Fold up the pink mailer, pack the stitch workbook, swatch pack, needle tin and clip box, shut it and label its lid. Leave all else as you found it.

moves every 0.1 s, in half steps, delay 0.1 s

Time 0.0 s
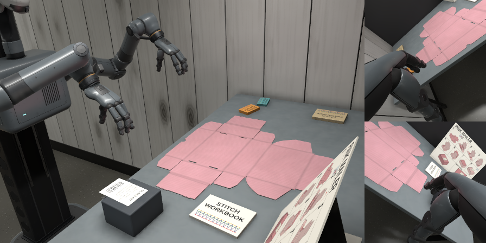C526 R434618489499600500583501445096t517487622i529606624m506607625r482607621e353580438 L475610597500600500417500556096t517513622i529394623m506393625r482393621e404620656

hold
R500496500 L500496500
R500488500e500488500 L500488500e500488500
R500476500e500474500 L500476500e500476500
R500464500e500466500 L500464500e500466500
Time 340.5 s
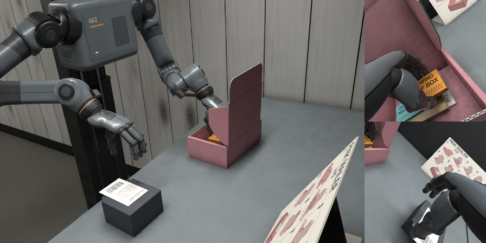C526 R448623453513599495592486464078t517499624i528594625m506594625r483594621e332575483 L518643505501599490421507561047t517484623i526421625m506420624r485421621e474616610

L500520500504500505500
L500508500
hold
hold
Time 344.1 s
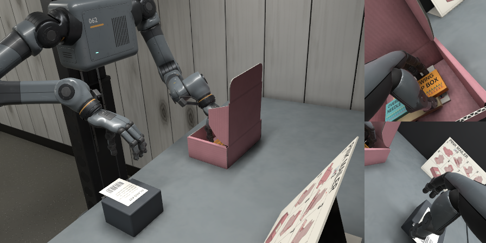C526 R448623453513599495592486464078t517499624i528594625m506594625r483594621e332575483 L517650504497600492421503561052t517486624i527418625m506418624r484419621e475616609

Lt500508500i501494500m500495500r500495500
Lt500506500i500497500m500497500
Li500499500
hold
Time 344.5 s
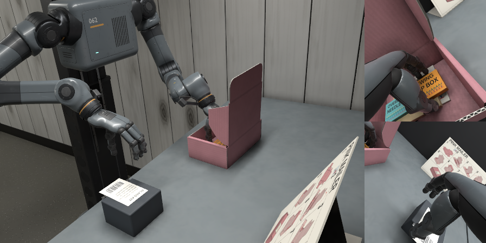C526 R448623453513599495592486464078t517499624i528594625m506594625r483594621e332575483 L517650504497600492421503561063t517493624i527414625m506414624r484414621e475616609

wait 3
L500498500
L500492500
L499486502498500499500
L497472500498500496500
L496454502496498495500
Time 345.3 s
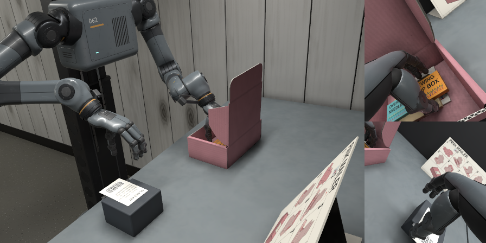C526 R448623453513599495592486464078t517499624i528594625m506594625r483594621e332575483 L517648504498600491421504561063t517493624i527414625m506414624r484414621e475616610

L493436503496498492500
L490426508494498491500
L486426520495500489500
L484432537496500488500
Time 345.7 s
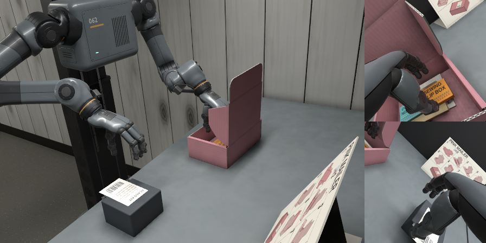C526 R448623452513599495592486464078t517499624i528594625m506594625r483594621e332575483 L516633505504599487421512560063t517493624i527414625m506414624r484414621e474616611

L479444554500498486500
L478456563502498487500e494502547
L482468553502498490500
L487482535503500492500
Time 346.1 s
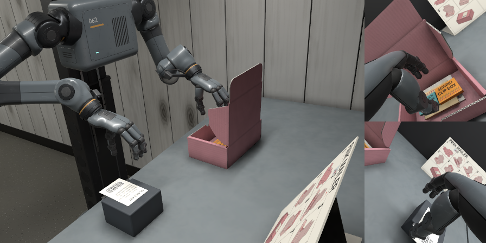C526 R448623453513599495592486464078t517499624i528594625m506594625r483594621e332575483 L512622517514598486422520559063t517493624i527414625m506414624r484414621e472617620

L495492518
hold
hold
hold
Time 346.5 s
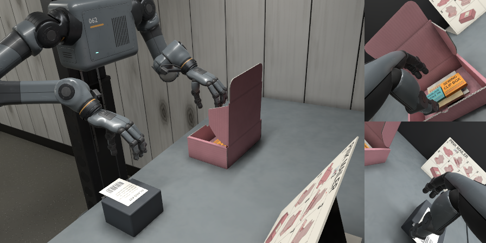C526 R448623452513599495592486464078t517499624i528594625m506594625r483594621e332575483 L511620521517598487422521559063t517493624i527414625m506414624r484414621e472617622

Rt499499500i500501500m500501500
Rt499496500i500505500m500503500r500502500
Rt500492499i501508500m500508500r499506500
Rt500490498i501507500m500511500r499509500
Rt500492498i501507498m500510499r499508500
Rm500506500r499507500
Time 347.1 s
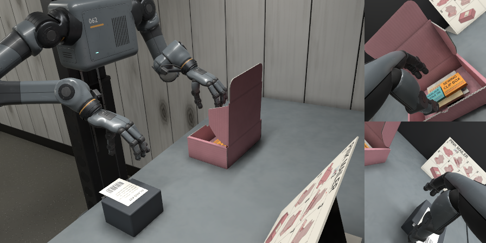C526 R448623453513599495592486464096t517490622i529603625m506605625r482602621e332575483 L511620520517598487422521559063t517493624i527414625m506414624r484414621e472617622

Rr500505500
Rm500501500
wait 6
Rt500502501i500501500m500499500 L499498502
R505500503501496498500t500512502i500496500m500494500r501494500 L499486502t500499500r500503500
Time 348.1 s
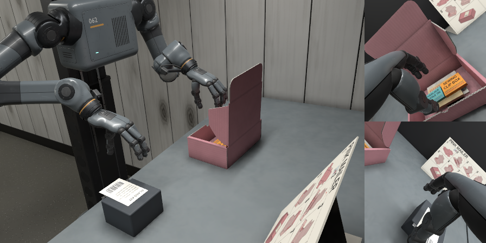C526 R448623453513599495592486464096t516488622i529602625m506607624r482607621e332575483 L511620521517598487422521559063t517493624i527414625m506414624r484414621e472617622

R511502508501490496500t500518502i499490500m500488500r501488500 L498472499498500499500t500495500i500503500m500501500
R521506515503480492500t500512501i499489500m500488500 L497446498498500496500t500499500i500502500m500502500r500502500
R532510520504472491500t501507500i499490499m500488500r501490499 L494424498496500495500t500498500m500501500r500501500
R536510523504470488500t500503500i499489500m500488500r501489500 L494412498496500495500t500492500i500505500m500504500r500501500
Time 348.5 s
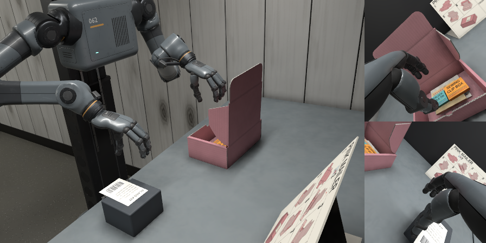C526 R452624455518598498595483474075t516502624i528592625m506595624r483596621e333574482 L510611520519597486423523559059t517491624i527415625m506415624r484416621e473617619

R539508525505468486500t500500499i499489500m500488500r501489500 L493406495495498494500t500499500i500501500m500501500
R539508525505466486500t500501498i499488500m500488500r501488500 L492404497496500492500t500492499i500505500m500503500e532484444
R538510522505466486500t500507499i499489500m500488500r501488500 L494404498495500494500t500503500i500499500m500501500e534480441
R538510522505466486500t500509499i500495500m500490500r501488500 L501412496496500495500e533476440
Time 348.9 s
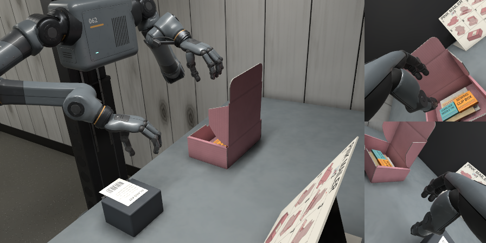C526 R462627461527596508596473500055t517506624i526576625m506579625r484580621e340569474 L509588520524595482424530558050t517485624i527419625m506417624r484417621e480614606

R540510523505468486500t500510500i500496500m500495500r500495500 L511422488496500495500t500501500i500501500m500502500r500503500e541470448
R539510525505468486500t500511500m500497500r500496500 L532446476495500494500t500496500i500503500m500501500e541470465
R539510525506466487500t500502500i500497500m500499500 L553470466495500494500t500489499i500506500m500502500
R542508524506466487500t500506499i500494499m500496499 L569488458495500494500t500498500i500501500
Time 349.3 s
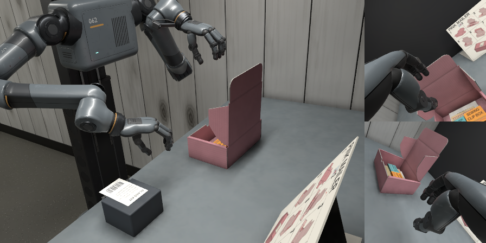C526 R469629466533593518591464520039t517517624i526573625m506573625r485573621e347573471 L514576516527594479425535557050t517486624i527420625m506419624r484419621e486609598

R542510524505466486500t500503500i500499500m500499500 L577498454496500492500t500502500
R539512525505466486500t500504500i500499500 L579502453496500492500m500501500
R539510525505466486500t501510499i500497500m500498500 L577504456t500503500
R540510523504466488500t500501500i500501500m500501500 L561516465
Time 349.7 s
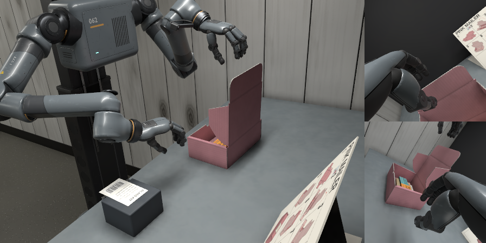C526 R480631472537587532577452542032t517522623i526569625m506571624r485572621e363587472 L532576504532592477427539556048t517485624i526421625m506420624r484420621e492603594

R542510524504466488500i500503500 L546528473499500502500
R542510524504468488500 L526538484503500507500
R539510525504468488500t500499500i500502500 L512544494506500509500t500499500i500501500r500501500
R539514525504472488500 L505542496505500506500m500501500
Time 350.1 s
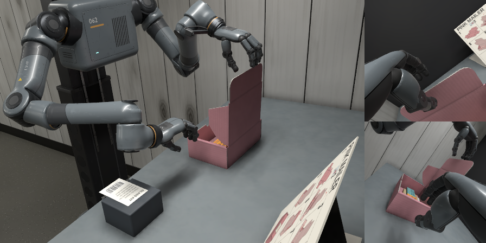C526 R488633478535582544559444558034t517522623i526572625m506572624r485572621e380593473 L539583500528594479425535557049t517486624i526421625m506420624r484420621e493603593

R539518528504478491500 L502532497504500505500t500497500i500503500m500503500r500503500e500502507
R537522531502486494500 L501518498502500504500t500497500i500502500m500501500r500503500
R533524530500492497500 L502508501t500492499i500504499m500502499r500505500
R523524523 L499502502502500501500t500496500i500504500m500504500
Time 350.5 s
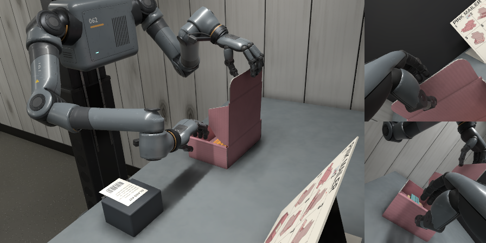C526 R497638485534580550548440564033t517522623i526572625m506572624r485572621e393595476 L539588500525595481424531557043t517482624i526423625m506422624r485423621e493603594

R514520515 L499500502t500496500m500502500
R507510507 Lt500501501i500501501
Lt500499500i500501500
R500500500 L500500500t500501500m500502500
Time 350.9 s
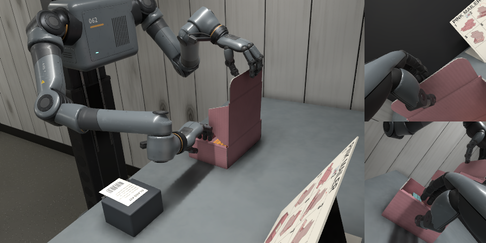C526 R499640487534580550548440564033t517522623i526572625m506572624r485572621e395596477 L539588500525595482424531558037t517479624i526427625m506424624r485426621e493603594

Lt500498500i500503500r500503500
Lt500499500i500501500m500501500
R500500500 Lt500494499i500503499
Lt500499500i500501500m500502501
Lt500498500i500502500m500501500r500503500
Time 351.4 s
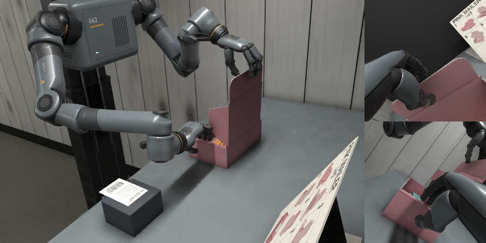C526 R499640487534580550548440564033t517522623i526572625m506572624r485572621e395596477 L539588500525595482424531558031t517476623i526430624m506426624r485429621e493603594

R500500500 Lt500494499i500504500m500502500
Lt500498500i500502500m500504500
Lt500496500i500502500m500502500
Lt501492498i500505499m500504499r500503500
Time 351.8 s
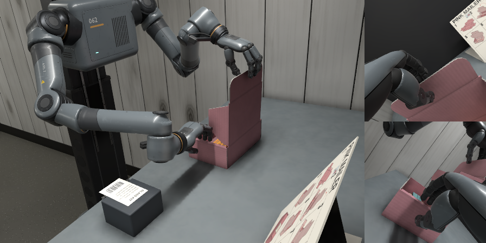C526 R499640487534580550548440564033t517522623i526572625m506572624r485572621e395596477 L539588500525595482424531558026t517473623i525432625m506430625r485431621e493603594

Lt500499500i500502500m500504500
Lt500499500i500502500m500502500
Lt500494499i500504499m500502500
Lt500500501i500502500m500503500r500503500
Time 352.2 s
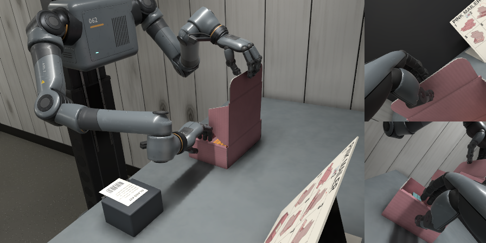C526 R499640487534580550548440564033t517522623i526572625m506572624r485572621e395596477 L539588500525595482424531558018t517469623i525436624m506433624r486434621e493603594

Lt500499500m500501500
Lt500496499i500503500m500503500
Lt500501500i500499500m500500501
Lt500496499i500502499m500502499r500503500
Lt500503501i500500501m500502500
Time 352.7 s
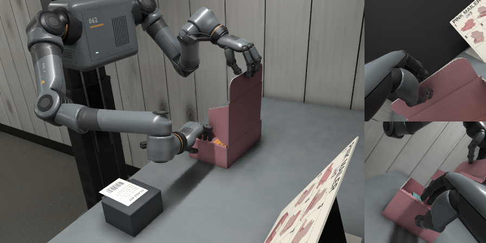C526 R499640487534580550548440564033t517522623i526572625m506572624r485572621e395596477 L539588500525595482424531558013t517466622i525438624m506435625r486437621e493603594

Lt500501500i500499500m500501499r500502500
Lt500495499i500503500m500502500
Lt500501501i500501500
Lt500499500i500501500m500501500
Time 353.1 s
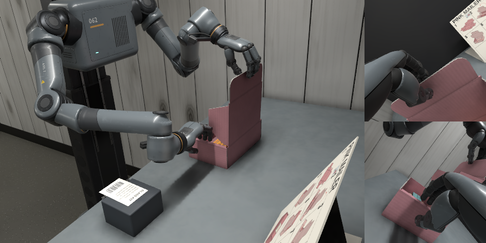C526 R499640487534580550548440564033t517522623i526572625m506572624r485572621e395596477 L539588500525595482424531558009t517464622i525439624m506438624r486439621e493603594

Lt501494498i500504498m500502499
Lt500501500i500499500m500499500
Lt500496499i500502500m500501500r500502500
Lt499505502i500497502m500500501
Lt499501502i500502501m500503501r500502500
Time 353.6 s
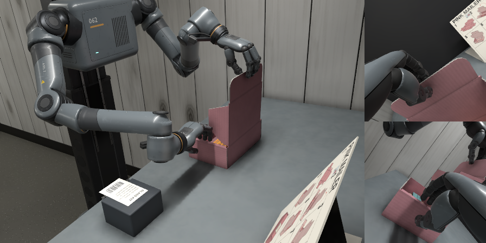C526 R499640487534580550548440564033t517522623i526572625m506572624r485572621e395596477 L539588500525595482424531558009t517464623i525440625m506438624r486441621e493603594

Lt500502501i500499500m500499500
Lt501492498i500505498m500502499
Lt500498500i500502500m500501500
Lt500494498i500504499m500503499r500505500
Lt501490497i500506499m500504499
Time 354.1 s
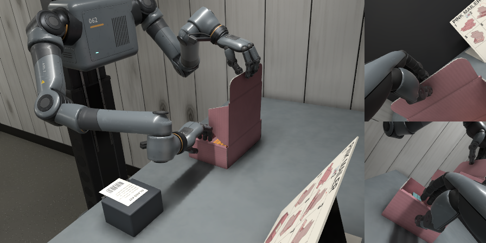C526 R499640487534580550548440564033t517522623i526572625m506572624r485572621e395596477 L539588500525595482424531558003t517462623i524443624m506441624r486442621e493603594

Lt502485494i499508497m500504498r500504499
Lm500503499r500505498
Li499507497m500503499
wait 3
R500502500
R500508500
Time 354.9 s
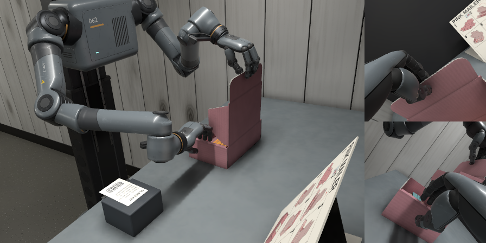C526 R499640487534580550548440564033t517522623i526572625m506572624r485572621e395596477 L539588500525595482424531558000t517460622i524445624m506443623r487443622e493603594

R500512500
R500514500
R500514500
R500512500
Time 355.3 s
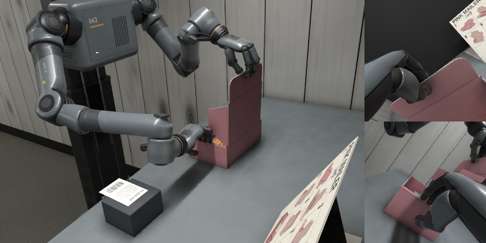C526 R499643486534580550548440564034t517522623i526572625m506572624r485572621e396596478 L539588500525595482424531558000t517460622i524445624m506443623r487443622e493603594

R499516502
R500520503
R500522503i500498500m500498501
R500520503i500497500m500497501
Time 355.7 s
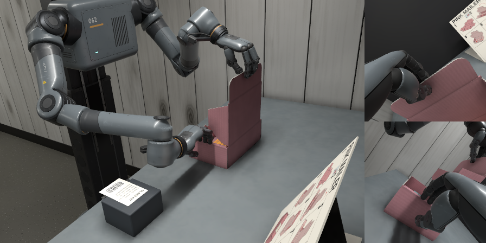C526 R498643486535579551547438563036t517522623i526574625m506574624r485572621e397596478 L539588500525595482424531558000t517460622i524445624m506443623r487443622e493603594

Ri500496500m500496501
Ri500495500
Rm500495501
R502522504i500495499 L499500502498500499500t503479490i499511495m500505498r500506498
R502526504m500495500 L491500506496500495500t504474488i499514494m500506498r500506497
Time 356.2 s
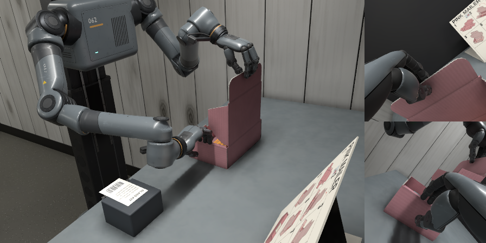C526 R498643486535578551547438563035t517522623i526574625m506574625r485572621e397597479 L538588500525595481425531558000t517460622i524445623m506444623r487443622e493603595

Ri500494499m500495500 L480502515492500490500
L469506523489500485500t504474488i499514494r500507497
R500526503m500494500 L463512528483498479500i499515494m500506497r500506497
Ri499494499 L461518531480498473500m500507497
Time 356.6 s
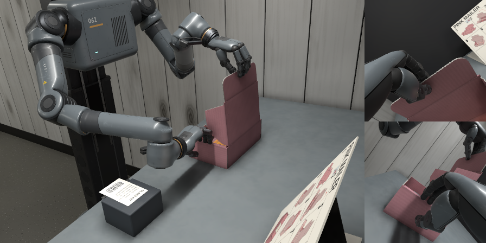C526 R499643486536578551546438563035t517522623i526574625m506573624r485572621e397597479 L532589505536589473429545554000t517458622i524445624m506444623r487443621e487609604

Ri499493499 L462526530478500472500
L463534528478500472500
R500528503m500494500 L467546526479500471500
Ri499493499m500493500 L473556520481498472500e455510581
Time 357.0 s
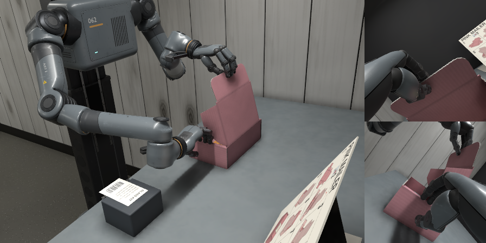C526 R499643486536578551546438563034t517522623i526573625m506573624r485572621e398597479 L523592512555573458442569544000t517458622i524445624m506444624r487443621e477615622

R500528503497500508500i499492499 L482570515481498475500t504475487i499515493r500505498e462502571
R503530502 L493582507483500476500e470500557
R502532501 L500586500487502481500t502487495i499508497m500504499r500502499
L503572495491502489500t500499500i500500501m500500501r500499501
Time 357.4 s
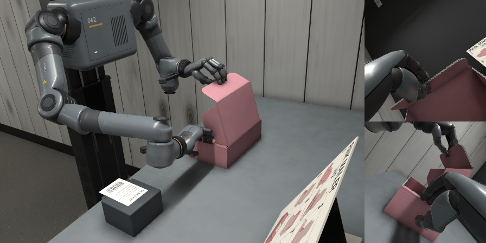C526 R499643487536578551547437563034t517522623i526572625m506572625r485572621e398597479 L519602516568553449458585532000t516460622i524445624m506443623r487445620e471615635

L506554492498500496500t500499499i500499500m500499500r500497501
L504540491503500502500t500498499i500499500m500500499r500496501
L502528490t501495498i500502499m500503498r500499500
L501522491504500508500t501495498i500502499m500503499r500499500
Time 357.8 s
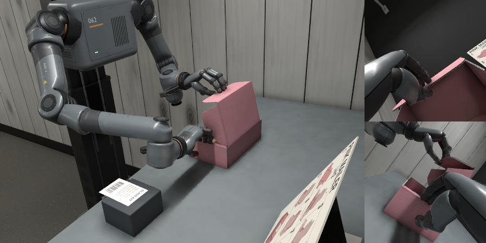C526 R499643486536578551546437563034t517522623i526572625m506572625r485572621e398597479 L518608516570550448460587530010t515465624i525440625m506437625r486441621e471614636

Ri499492499 L500520490506500509500t501501498i500497499m500499499r499494500
L500520490t502503499i500496499m500497499
L499520492505502506500t502504499i500496499
Rm500493500 L500518493505500506500t501508500i500495499m500496499r500496500
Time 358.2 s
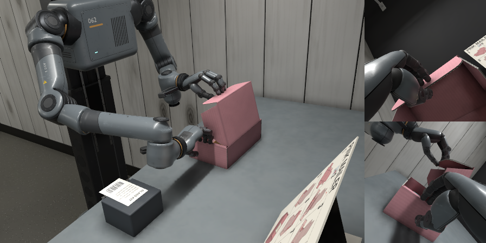C526 R499643486536578552546437562034t517522623i526573625m506573625r485572621e398597479 L516610515568553449458585532017t517468622i525435624m506433624r486435621e469615636

L501518496505500506500t500508501i501493500m500494500r500495500
L501518496505500506500i501494500m500495500
Ri499491498 L503518495505500506500t500506501i501493500m500494500r499494500
L505520493507500507500
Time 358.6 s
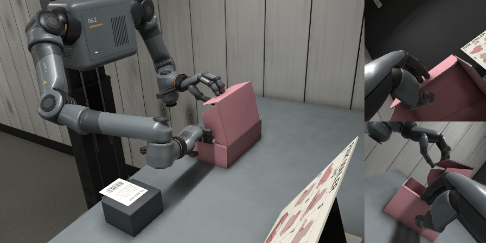C526 R499643486536578551546437562034t517522623i526573625m506573625r485572621e398597479 L515612515566556450455583534034t517476623i526427624m506424624r485430622e468615636

L506524495508500510500t500506500i501494500m500496500r500495499
L508528496509500511500m500498500
L508528496511500512500t500505500i500496500m500498500r500496500
L508524496509498511500
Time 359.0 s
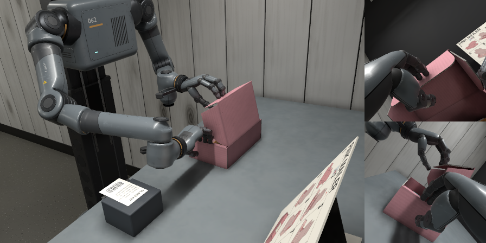C526 R499643486536578551546437562034t517522623i526572625m506572625r485572621e398597479 L515615515562563453450578539046t517481623i527420624m506417624r485425621e466616635

Ri499491498 L510516497508498510500t500503500r500497500
L510504497509498511500i500501500m500503500
Rm500492499 L510500497508500510500i500502500m500504500
L510502497i500503500m500504500
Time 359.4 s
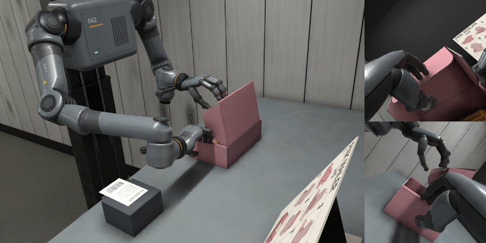C526 R499643486536578551546437562034t517522623i526572625m506572625r485572621e398597479 L515615515558569456445573542049t517484623i527419624m506417624r485422621e465617634

Lm500505500
Ri499491498 Li500502500
Lm500504500
L508496496505498506500t500503500i500499500m500501500r500497500
L510474497513498516500
